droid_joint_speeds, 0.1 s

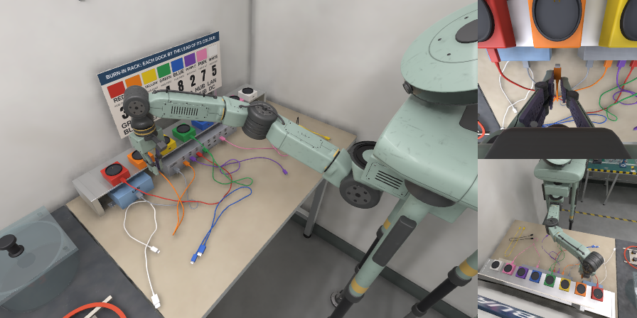R joints -5 106 -83 49 99 -106 56, 785 334 964, -1 0 -100, 0 -100 0, 11. Torso joints 584. Base. Camera 150 638 1582, 49 -56 -67, -76 -66 -1

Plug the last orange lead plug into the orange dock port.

[-0.16, 0.00, -0.04, -0.35, -0.08, -0.01, -0.23, 0.95, 0.000, 0.000, 0.000, 0.00]
